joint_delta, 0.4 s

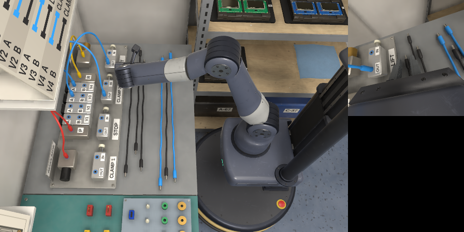R joints 10 38 77 -52 66 -77, 546 -247 42, 0 -73 -68, -100 0 0, 23. Torso joints 301. Base. Camera 426 545 1073, -4 -48 -88, -100 1 4

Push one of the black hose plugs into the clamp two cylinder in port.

R500507503497494509500 B500500500
